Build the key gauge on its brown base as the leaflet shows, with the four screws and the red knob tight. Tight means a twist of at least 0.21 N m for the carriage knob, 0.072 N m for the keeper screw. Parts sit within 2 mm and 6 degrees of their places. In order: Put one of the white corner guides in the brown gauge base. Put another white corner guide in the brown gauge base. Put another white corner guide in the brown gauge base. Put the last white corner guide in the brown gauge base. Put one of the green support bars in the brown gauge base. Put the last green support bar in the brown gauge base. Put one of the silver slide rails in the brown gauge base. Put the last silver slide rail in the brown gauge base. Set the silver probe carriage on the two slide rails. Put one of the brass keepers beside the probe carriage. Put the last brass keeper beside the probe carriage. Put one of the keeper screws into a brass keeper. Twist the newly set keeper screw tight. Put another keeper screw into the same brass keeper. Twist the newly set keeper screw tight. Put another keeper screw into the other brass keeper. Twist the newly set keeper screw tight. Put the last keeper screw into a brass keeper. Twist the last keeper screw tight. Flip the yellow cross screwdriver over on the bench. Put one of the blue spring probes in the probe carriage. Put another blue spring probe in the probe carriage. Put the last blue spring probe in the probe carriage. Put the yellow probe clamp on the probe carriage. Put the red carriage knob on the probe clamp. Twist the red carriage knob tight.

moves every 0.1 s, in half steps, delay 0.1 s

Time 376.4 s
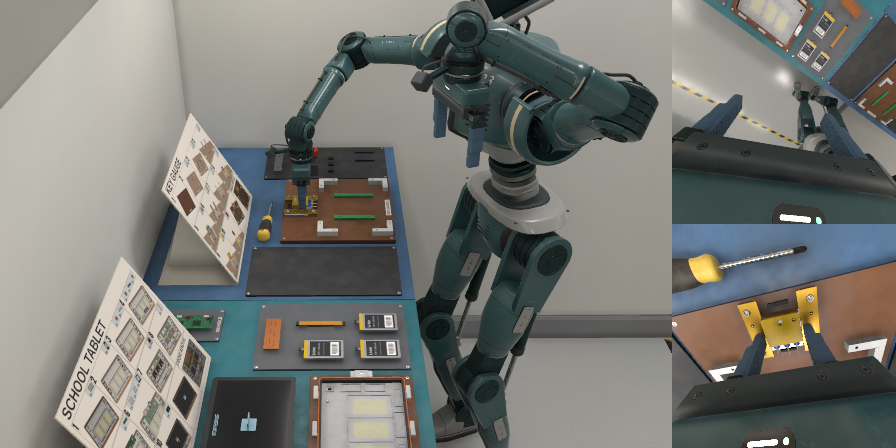C532 R477772711500600500501500600053e514685767 L552653548500600501465500594110e619632543

R501446508
R502434522500496500500
R503446556500484500500
R508474591500472498500
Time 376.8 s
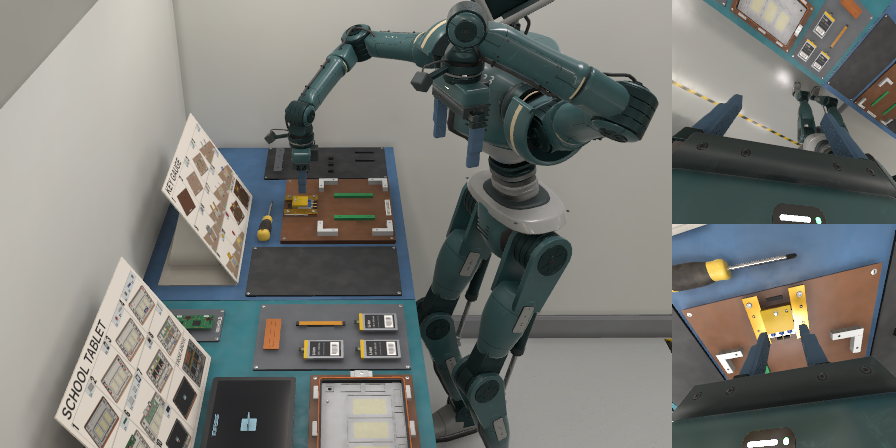C532 R477761715500600500498500600042e517681771 L552653548500600501465500594110e619632543

R508494609500466498500
R508500611500466500500
R508500609500468500500
R508500611500468500500
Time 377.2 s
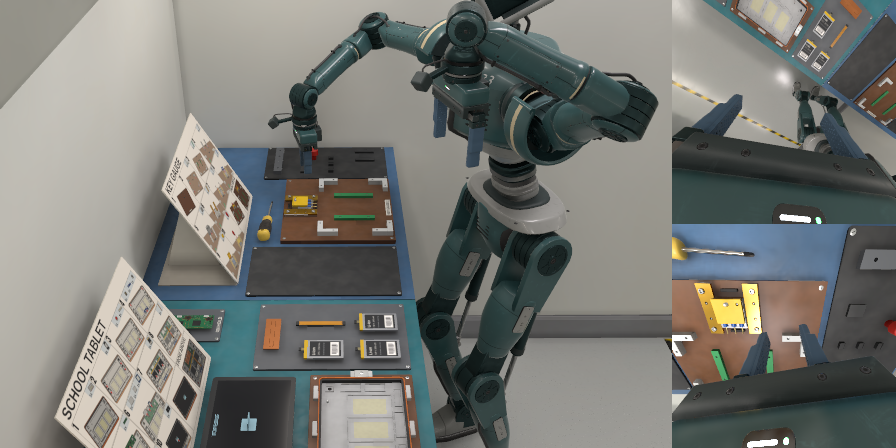C532 R479759737500600500474500597042e529676782 L552653548500600501465499594110e619632543

R508500611500468500500
R508500613502468500500
R508500611502468500500
R508500613500466500500
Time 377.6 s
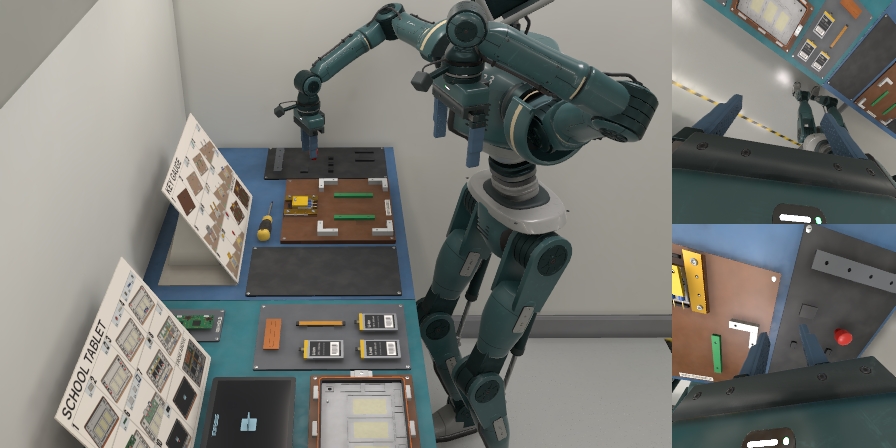C532 R481759761500600500453500588042e541671789 L552653548500600501465499594110e619632543

R508500613500466500500
R509504607500468500500
R507516579500476500500
R505526553502484500500
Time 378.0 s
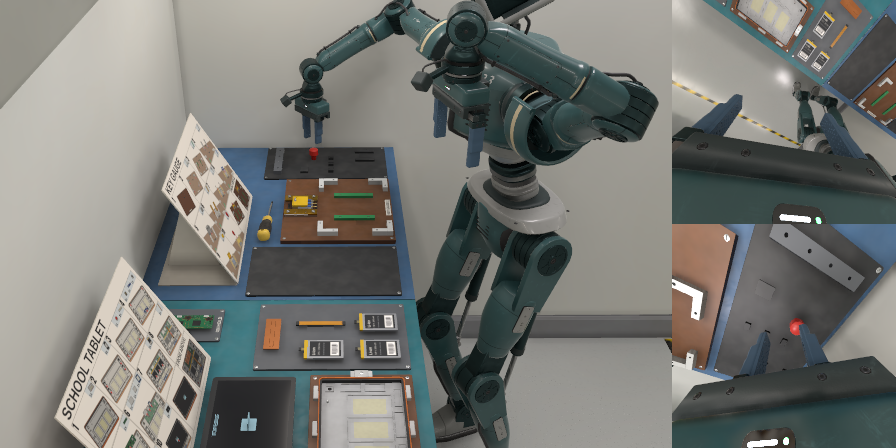C532 R483760784500600499434500575042e547668792 L552653548500600501465499594110e619632543

R500526524502492500500
R499520508
hold
R500504500
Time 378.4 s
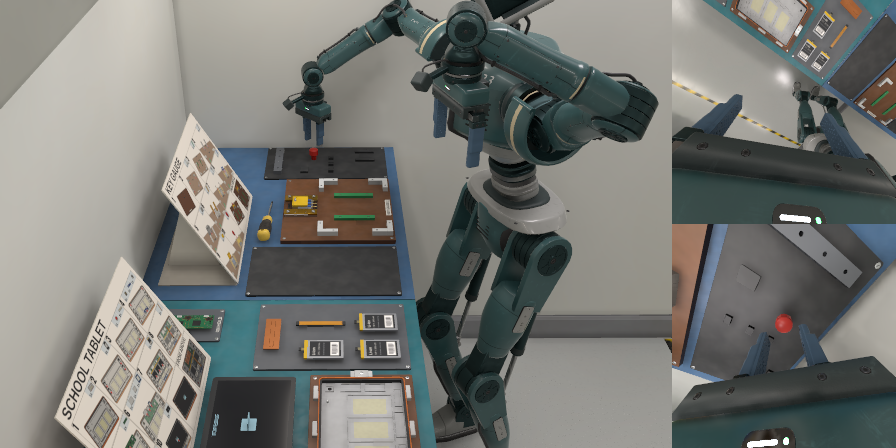C532 R483765789500600500430500572042e546669791 L552653548500600501465500594110e619632543

hold
hold
hold
R500510498
R500520498
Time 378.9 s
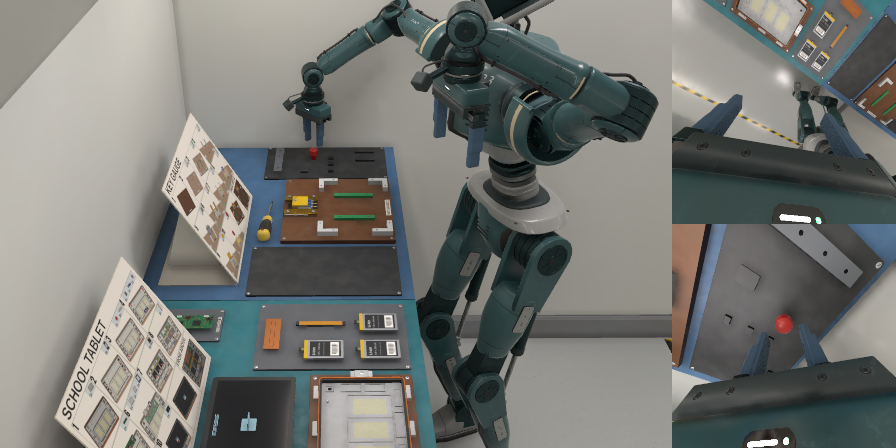C532 R483765788500600500430500572042e546669791 L552653548500600501465500594110e619632543

R498530500
R500534500
R500532500
R500526500
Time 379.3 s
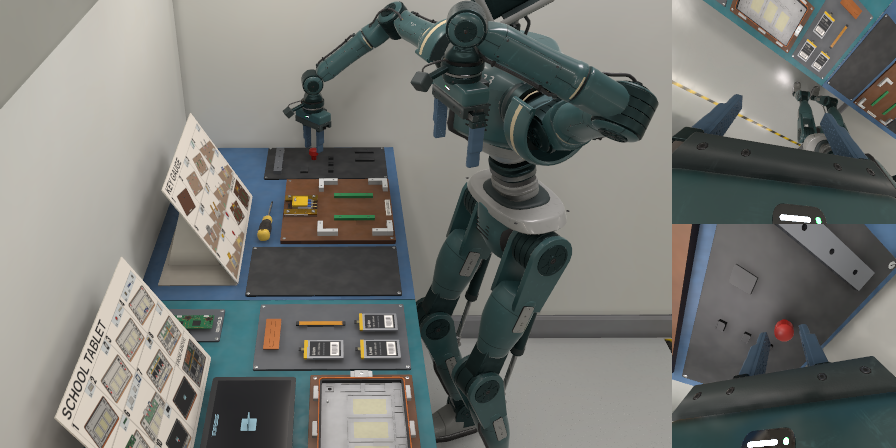C532 R483771788500600500430500572042e543671790 L552653548500600501465500594110e619632543

R500516502
R500510500
hold
hold
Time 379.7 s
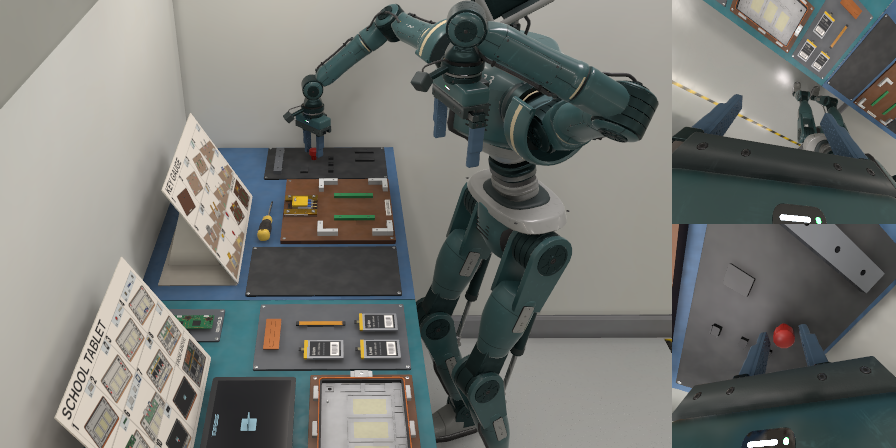C532 R483775788500600500430500572042e541673789 L552653548500600501465500594110e619632543

R500500500500500500460
R500500500500500500460
R500500500500500500462
hold
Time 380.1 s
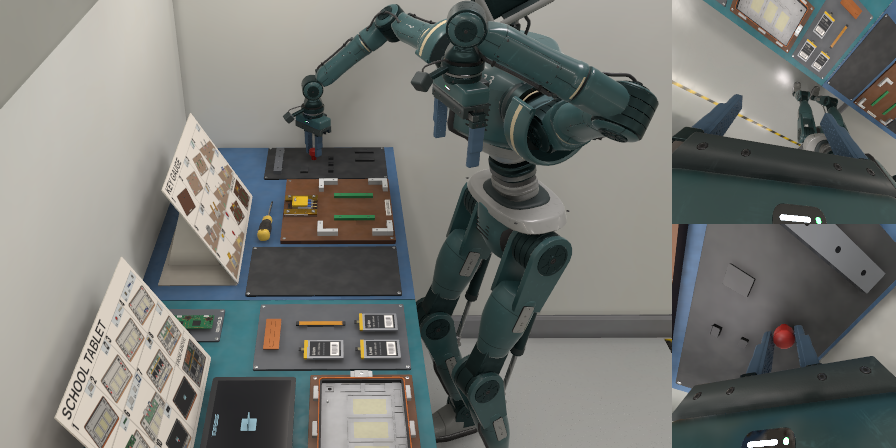C532 R483775788500600500430500572027e541673789 L552653548500600501465500594110e619632543

hold
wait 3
R500488500
R500472500
R500452500
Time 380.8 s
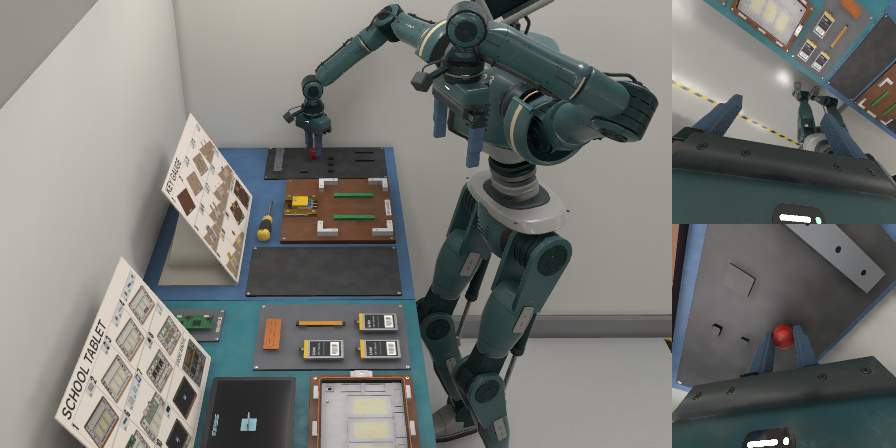C532 R483774788500600500430500572026e542672789 L552653548500600501465500594110e619632543

R500438498500498500500
R497438484500486498500
R495448467500468498500
R493468447498440500500
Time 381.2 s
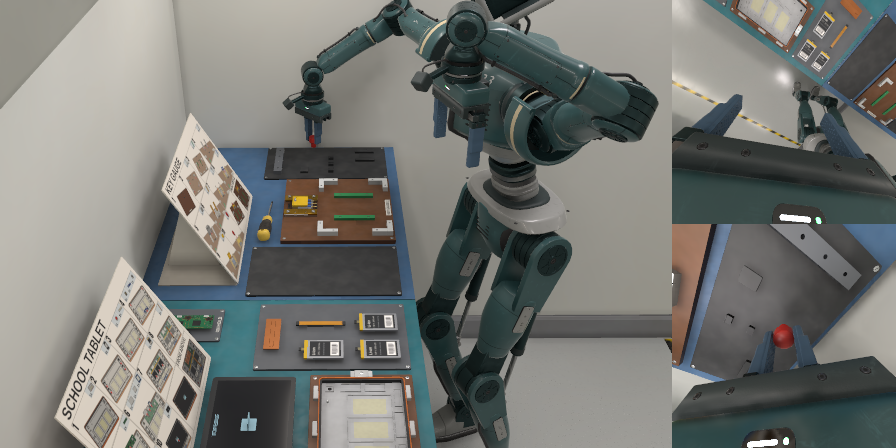C532 R483762787500600500427500569026e547669791 L552653548500600501465500594110e619632543

R492488431498416500500
R491498421500406500500
R490500415500402500500
R491500415498402500500
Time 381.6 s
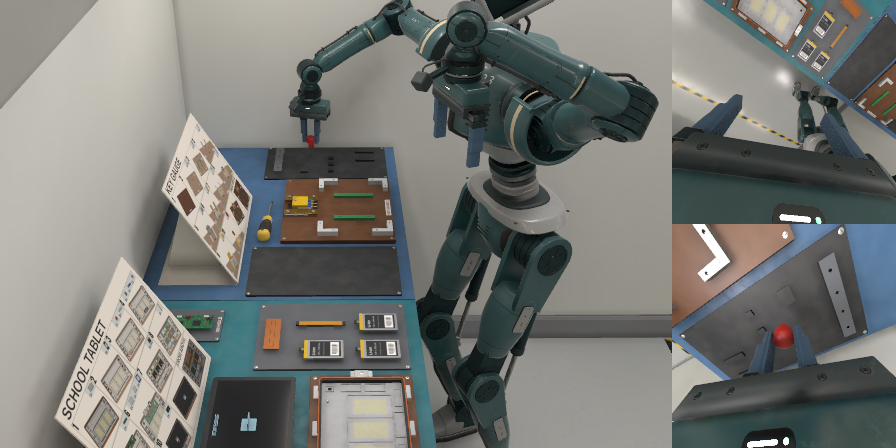C532 R481758774500600500402500521026e545669791 L552653548500600501465500594110e619632543

R490500415498402500500
R491500417500404500500
R491500419500406500500
R491502417500404500500
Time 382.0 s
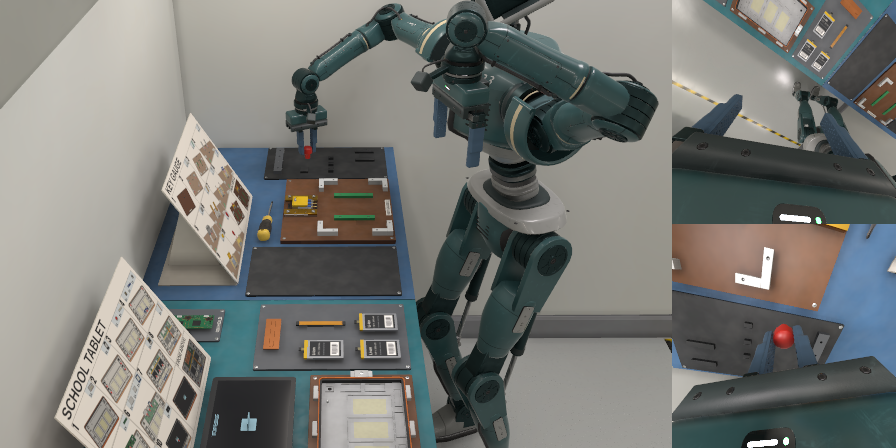C532 R479758756500600500413500451026e539672788 L552653548500600501465500594110e619632543

R490502415500402500500
R489500417500402500500e454514472
R489500419498404500500
R489498417500404500500
